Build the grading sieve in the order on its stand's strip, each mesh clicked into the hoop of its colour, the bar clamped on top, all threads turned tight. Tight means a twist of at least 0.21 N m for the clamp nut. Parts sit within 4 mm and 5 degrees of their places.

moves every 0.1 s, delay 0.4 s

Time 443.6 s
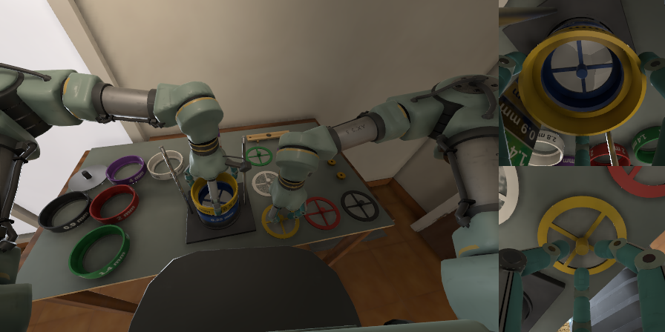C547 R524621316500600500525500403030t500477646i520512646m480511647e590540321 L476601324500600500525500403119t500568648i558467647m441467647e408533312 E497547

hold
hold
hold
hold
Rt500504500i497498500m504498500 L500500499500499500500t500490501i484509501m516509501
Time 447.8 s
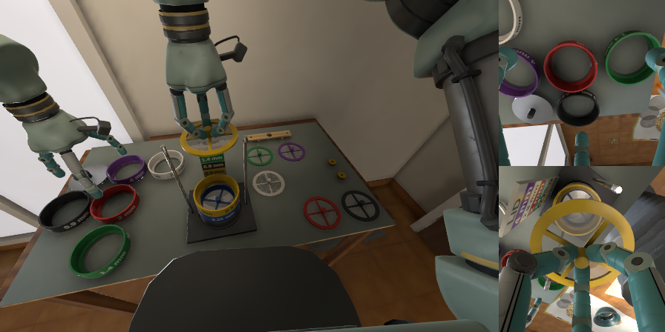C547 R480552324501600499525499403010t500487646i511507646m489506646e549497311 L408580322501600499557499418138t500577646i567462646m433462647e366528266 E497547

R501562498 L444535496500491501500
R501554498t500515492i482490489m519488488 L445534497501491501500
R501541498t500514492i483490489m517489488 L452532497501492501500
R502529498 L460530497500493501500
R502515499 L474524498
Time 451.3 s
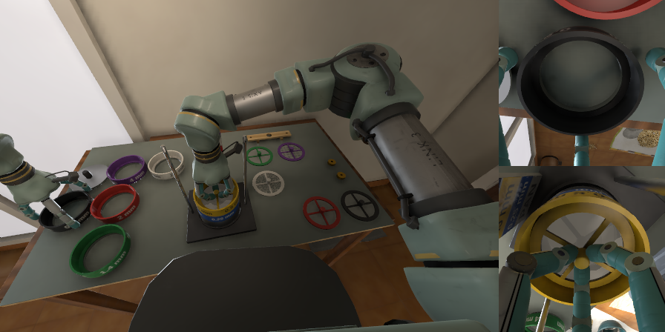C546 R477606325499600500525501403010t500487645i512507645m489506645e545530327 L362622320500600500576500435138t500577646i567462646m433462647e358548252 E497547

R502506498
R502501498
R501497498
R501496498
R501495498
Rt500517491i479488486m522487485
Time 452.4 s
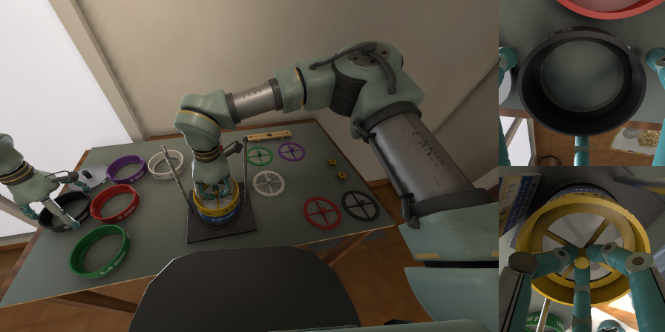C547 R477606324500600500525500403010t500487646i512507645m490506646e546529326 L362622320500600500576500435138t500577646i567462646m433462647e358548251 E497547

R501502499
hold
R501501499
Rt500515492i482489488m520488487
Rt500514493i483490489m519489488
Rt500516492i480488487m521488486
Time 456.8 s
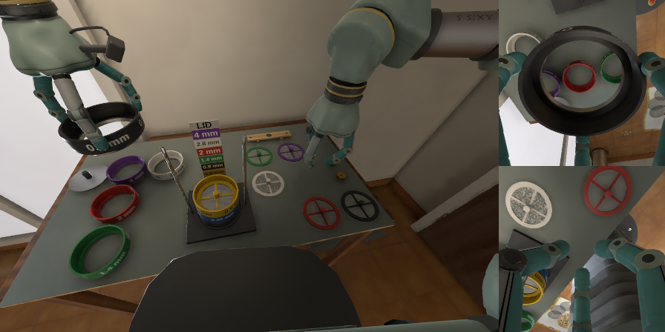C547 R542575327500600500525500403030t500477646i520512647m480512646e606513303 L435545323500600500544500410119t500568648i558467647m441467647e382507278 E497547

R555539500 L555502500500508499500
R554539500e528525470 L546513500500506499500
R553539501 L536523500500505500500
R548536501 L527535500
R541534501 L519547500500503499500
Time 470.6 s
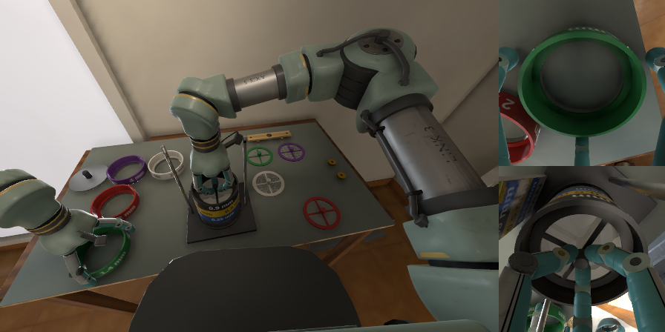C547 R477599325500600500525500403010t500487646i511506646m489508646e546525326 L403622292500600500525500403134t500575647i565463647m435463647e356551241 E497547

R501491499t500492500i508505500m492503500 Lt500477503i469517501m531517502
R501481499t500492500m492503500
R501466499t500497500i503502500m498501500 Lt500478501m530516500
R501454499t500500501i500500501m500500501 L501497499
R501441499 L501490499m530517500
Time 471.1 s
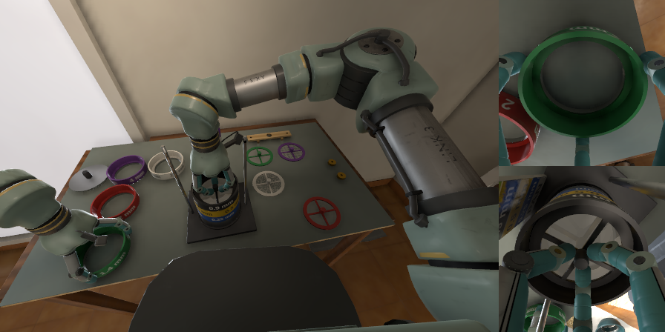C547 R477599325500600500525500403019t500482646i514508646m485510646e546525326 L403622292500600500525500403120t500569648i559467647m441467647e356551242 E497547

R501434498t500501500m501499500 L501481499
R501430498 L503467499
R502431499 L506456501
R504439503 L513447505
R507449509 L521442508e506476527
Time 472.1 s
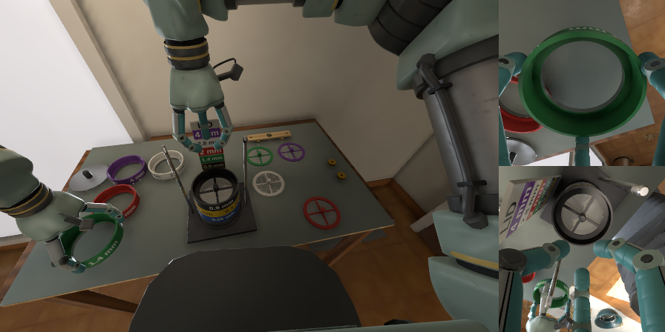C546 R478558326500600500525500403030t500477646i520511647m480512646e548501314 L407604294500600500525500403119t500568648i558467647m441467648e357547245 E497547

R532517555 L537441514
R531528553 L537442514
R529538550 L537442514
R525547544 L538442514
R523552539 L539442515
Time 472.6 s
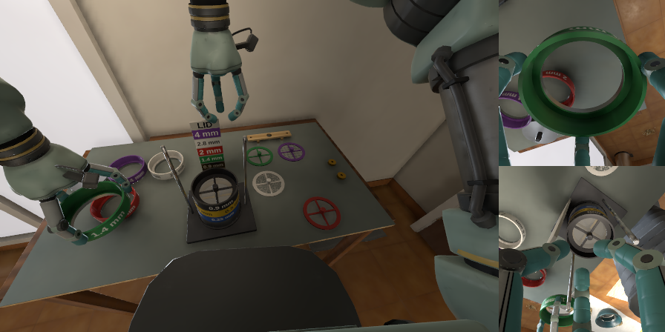C547 R486552342500600499525499403030t500477646i520511647m480512646e551500313 L421579300500600500525500403119t500568648i558467647m441467648e363530262 E497547

R521556535 L541445516i469517499m530518500
R520558533 L545449517
R519559533 L550457519
R519559532 L554465522
R519558532 L557477523
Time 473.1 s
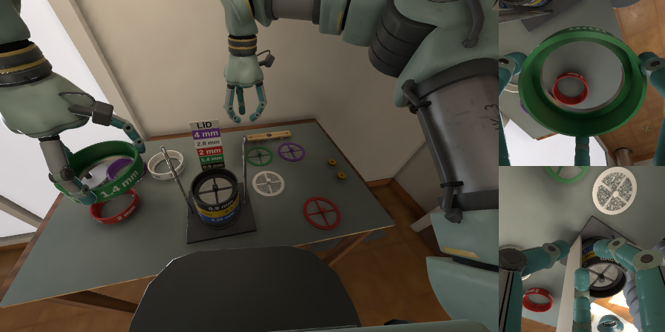C547 R496566362500600499525499403030t500477646i520511647m480512646e553512320 L434557306500600500525500403119t500568648i558467647m441467648e376513275 E497547

R518557531 L556489523
R516552527 L551502520
R513546522 L543513517
R509536514 L534526513
R505526507 L527537509
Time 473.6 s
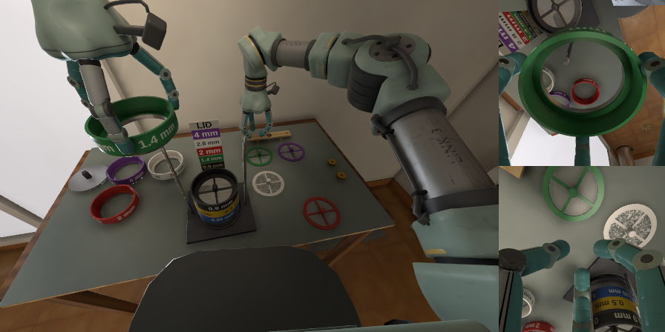C547 R505594378500600499525499403030t500477646i520511647m480512646e553529327 L456538315500600500525500403119t500568648i558467647m441467648e396499286 E497547

R503514502 L518549506
L511558503
L505564501
L502565499
L501559498m530519500
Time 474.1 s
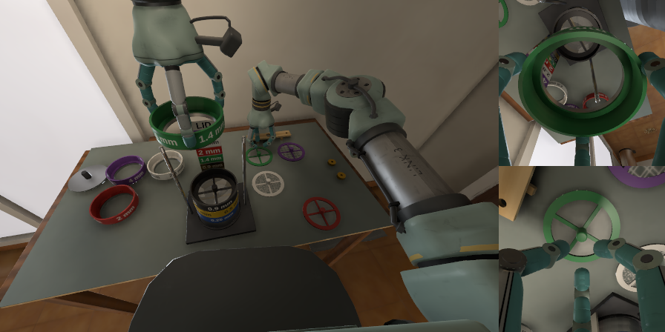C547 R509612387500600499525499403030t500477646i520511647m480512646e548543329 L473543323500600500525500403119t500568648i558467647m441467648e410501298 E497547

L501551498
L501538498
L500527498
L500514499
hold
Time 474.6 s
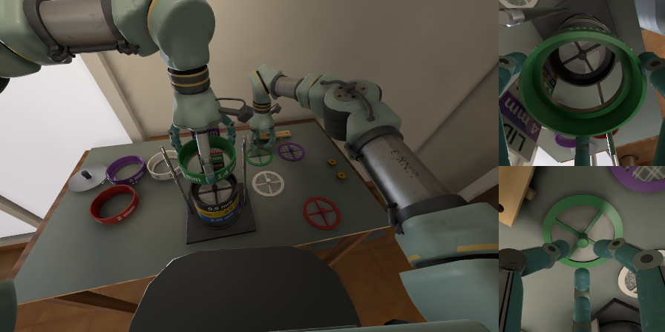C547 R510615387500600500525500403030t500477646i520511647m480512646e548545329 L477571324500600500525500403119t500568648i558467647m441467648e409517307 E497547

hold
hold
hold
hold
R500499497 Li471518499
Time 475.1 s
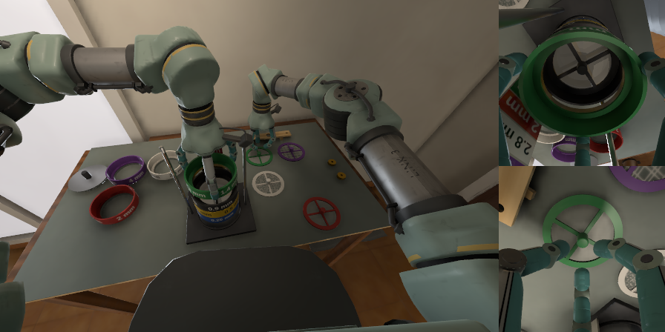C547 R510615387500600500525500403030t500477646i520511647m480512646e548545329 L477583324500600500525500403119t500568648i557467647m441467648e409524309 E497547

hold
R500499496
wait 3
R501505498 L501504499
R501512498 L501509499
R501520498 L500512499
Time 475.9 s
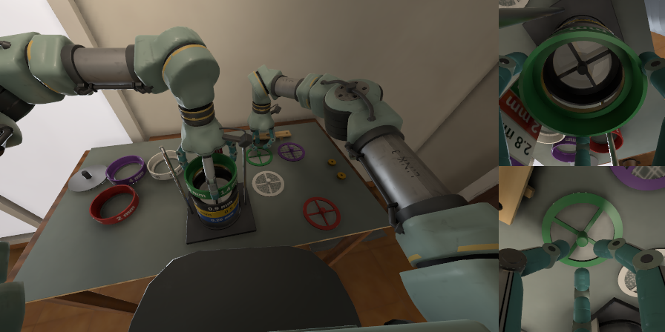C547 R509615387500600500525500403030t500477646i520511647m480512646e549544329 L477583324500600500525500403119t500568648i558468647m441467648e408524309 E497547

R501524498 L500512499
R501523498 L500510499
R501518497 L501509499
R501510498 L501507499
L501506498
hold
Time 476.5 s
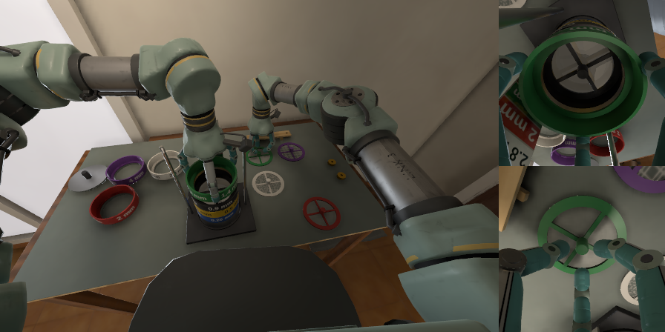C547 R510621387500600500525500403030t500477646i520511647m480512646e548548329 L477586324500600500525500403119t500568648i558468647m441467648e408526310 E497547

R501499497 L500501499
hold
hold
hold
Rt500504500i496497499m503498500 Lt500484502i478513501m522514501
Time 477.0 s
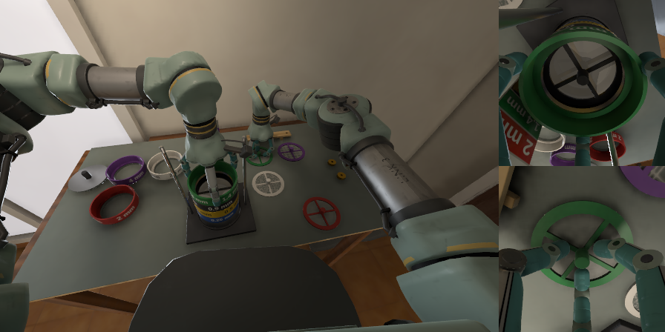C547 R510626387500600500525500403030t500477646i520511647m480512646e548551329 L477590324500600500525500403119t500568648i558468647m441468648e408529311 E497547

Ri495497499m504498500 Lt500495501i492504501m508505501
Rt500504500i495497500m504498500 Lt500501500i501500500m499500500
Rt500504500i496498500m504498500 Lt500502500i502499500m498499500
Rt500504500i496498500m504498500 Lt500502500i503498500m498498500
Rt500504500i495498500m504497500 L501498498t500503500i503498500m497498500
Rt500504500i496498500m504497500 L501491498t500506500i505496500m495496500
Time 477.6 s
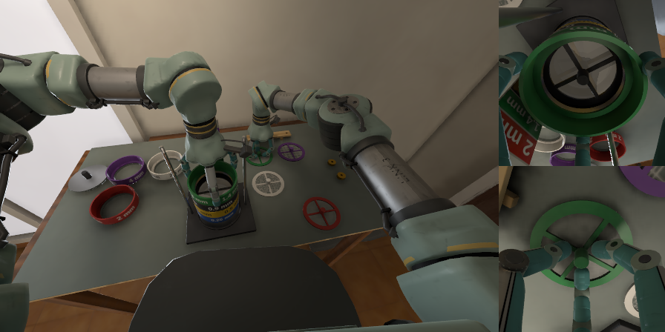C547 R510626387500600500525500403024t500480646i517509646m482510646e548551329 L477590324500600500525500403120t500569648i558468647m440468647e408529311 E497547

Rt500505500i499500500m500499500 L501480498i505497500m497497500
Rt500507496i490494494m510495494 L501466499t500502499
R501498498t500514492i481489487m520489487 L500454499i501499499
R501490498t500519488i474484480m527485481 L501442499m500499499
R500480498i475486481m525485482 L500435498i500499500
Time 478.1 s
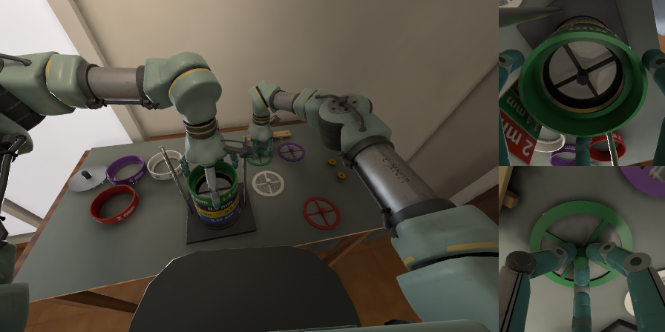C547 R510626387500600500525500403014t500485647i512507647m487508647e548551329 L477590324500600500525500403131t500575647i563464647m435464647e408528311 E497547

R500465497 L498434498
R500452496 L495440498
R499440493i475487482 L488452498m499500500
R497433491 L481465499500499500500
R494430486 L471480500500498500500
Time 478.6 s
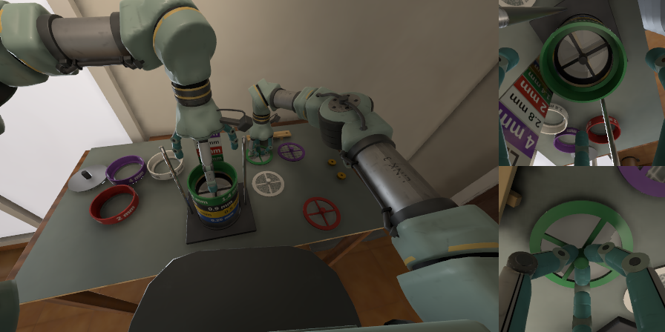C547 R510623387500600500525500403010t500487646i511505646m489507646e548550329 L477571324500600500525500403137t500577647i566462646m434462647e409516306 E497547

R492430483 L462491501500498500500
R490431478 L451504501500497500500
R488432475 L443514500500497501500
R486434470 L439525500500496501500
R484437467 L440532500
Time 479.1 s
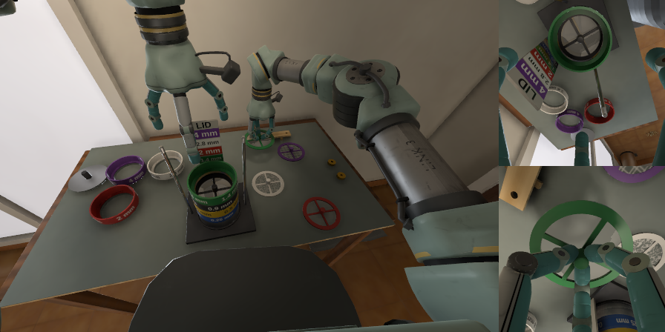C547 R509600385500600500525500403010t500487646i510506646m489507646e550534328 L471552324500600500526500403138t500577647i566462647m433462646e406504299 E497547

R481441462 L443538501500496500500
R479445458 L446542501
R476452452 L447544500500496500500
R474460447 L448546500500496501500
R472470442 L448546500500496501500
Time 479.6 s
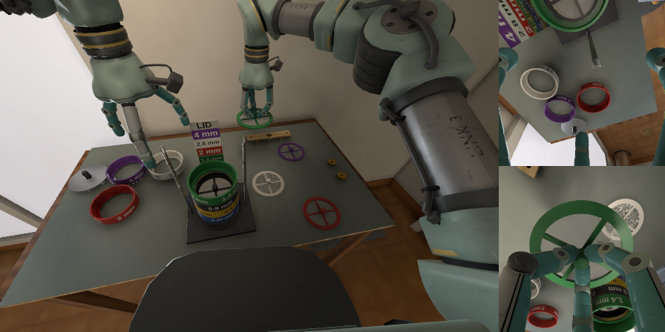C547 R503572375500600500525500403010t500487646i510506646m489507646e551516322 L448558325500600500530500405138t500577647i566462647m433462646e389511289 E497547

R471479439 L449546501500497501500
R470488437 L449546501500497500500
R470495439 L449546501500497500500
R473502445 L450548500500496500500
R477509453 L452548500
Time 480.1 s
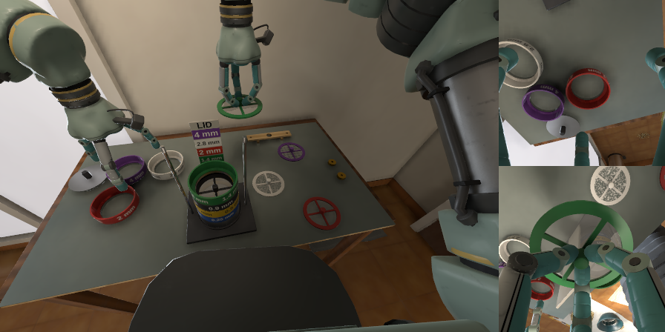C547 R494553358500600500525500403010t500487646i510506646m489507646e550501314 L427575326500600500535500406138t500577647i566462647m433462646e373525278 E497547

R483518464 L462547500501497501500
R488528473 L472543500
R494541484i475488482 L484535500
R498552491 L492526500
R500555496 L498514500
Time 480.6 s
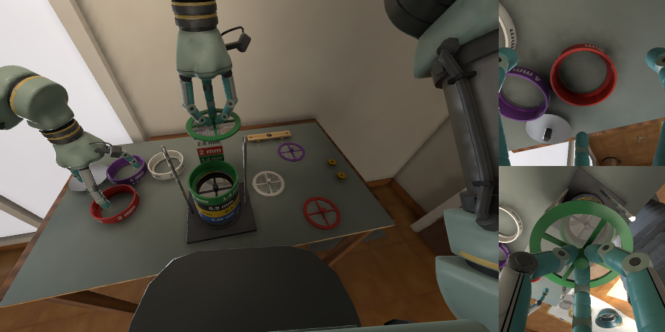C547 R481551331500600500525500403010t500487646i510506646m489507646e548497311 L403598327501600499540499408138t500577647i566462647m433462646e364537268 E497547

R501551498
R501540498
R501528498 L501499498
R501515498
R501506499
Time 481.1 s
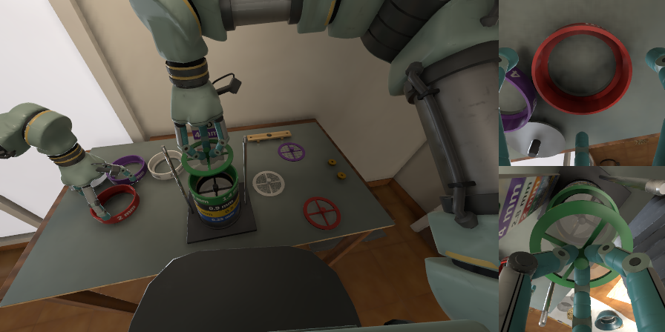C547 R477566325500600500525500403010t500487646i510506646m488507646e547506317 L395612327500600500541500409138t500577647i566462647m433462646e362544265 E497547

R502501499
hold
hold
hold
hold
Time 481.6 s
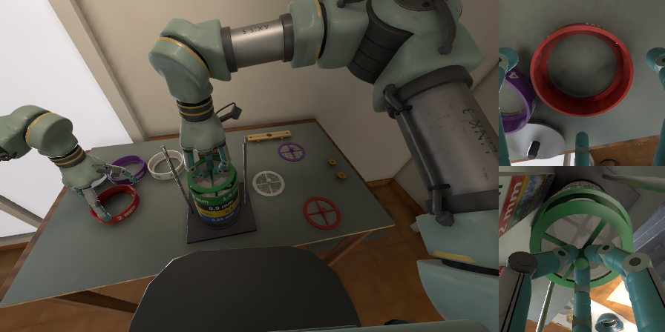C547 R477580324500600500525500403010t500487646i510506646m488507646e547513320 L395613327500600500541500409138t500577647i566462647m433462646e362544265 E497547

hold
R501498500
hold
hold
Ri474489482
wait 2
R502504499 L501503499
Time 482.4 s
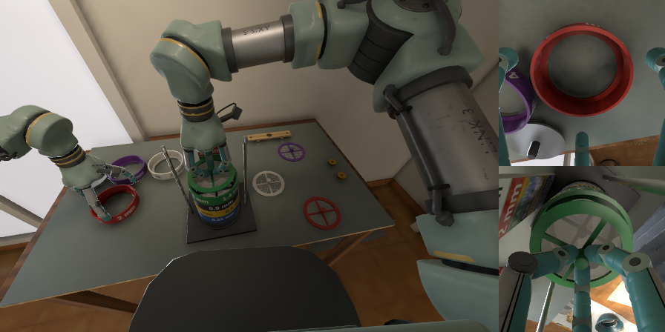C547 R477581325500600500525500403010t500487646i510506646m488507646e547513321 L395613327500600500541500409138t500577647i566462647m433462646e362544265 E497547

R503509499 L501509499
R503513499 L501515499
R502514499 L501518499
R501514499 L500517499
R501514498 L500513499
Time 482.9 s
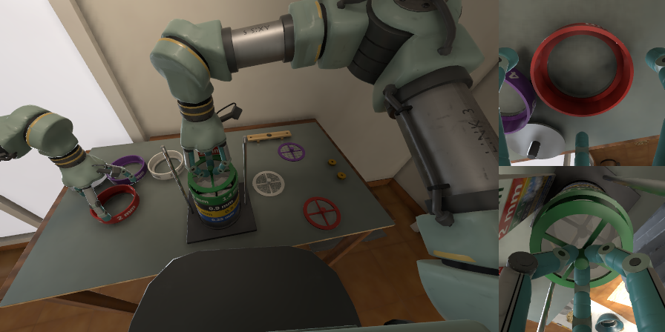C547 R477581325500600500525500403010t500487645i510506646m488507646e547513321 L395614327500600500541500409138t500577647i566462647m433462646e362544265 E497547

R501514498 L501508499
R501513499
R501512499
R502512499
R502512498
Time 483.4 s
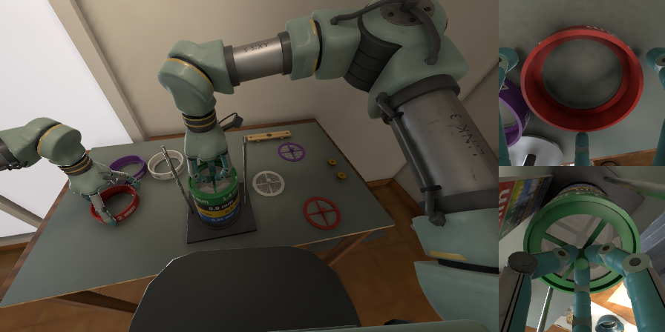C547 R477587325500600500525500403010t500487645i510506646m488507646e547517322 L395620327500600500541500409138t500577647i566462647m433462646e362547266 E497547

R502515498
R502516499i476486482
R502517499 L500499500
hold
R501515499
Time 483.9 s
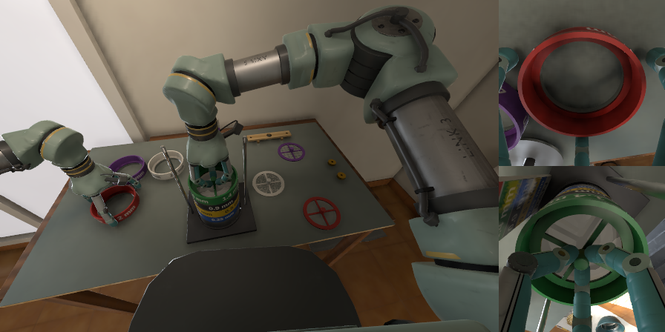C547 R477591325500600500525500403009t500487645i510506645m488507646e547519324 L395622327500600500541500409138t500577647i566462647m433462646e362548266 E497547

R501511499
R501506499
R501501499
R502497499
R502495499
R502494499
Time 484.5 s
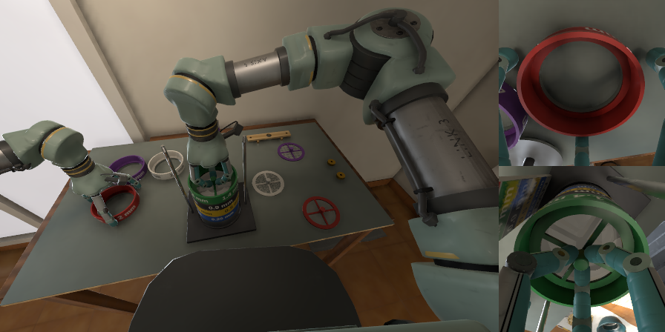C546 R477592326499600501525501403009t500487645i510506645m489507645e546520324 L394622328500600500541500409138t500577647i566462647m433462646e362548267 E497547

hold
hold
hold
hold
hold
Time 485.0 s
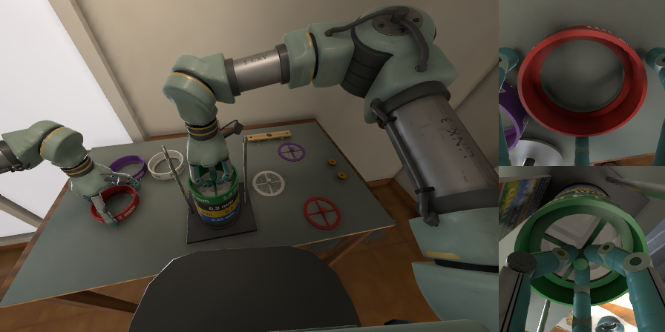C547 R477591325500600500525500403010t500487645i510505645m488507645e547519323 L395622327500600500541500409138t500577647i566462647m433462646e362547266 E497547

R501501499
R501503499
hold
hold
hold
Rt500514492i481490488m519489488 Lt500496500i497502500m504502500
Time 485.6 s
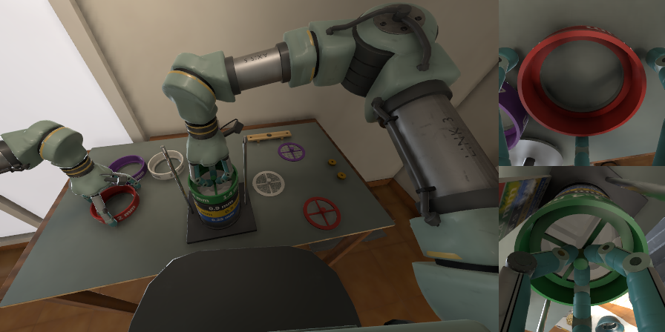C547 R478591325500600500525500403010t500487645i510505645m488507645e547519323 L395622327500600500541500409138t500577647i566462647m433462646e362547266 E497547

Rt500505498i493496497m507496497 Lt500488500i490506500m511506500
Rt500499500i501500500m499500500 Lm511506500
Rt500498500i502501500m498501500 Lt500492500i491505499m510506500
Rt500497499i502502499m498501499 Lt500501501i495503501m506504501
R501498498t500496500i503502500m497502500 Lt500491503i483510503m518510503
R501491498t500494500i506504500m494503500 Lt500480503i471516502m529517501
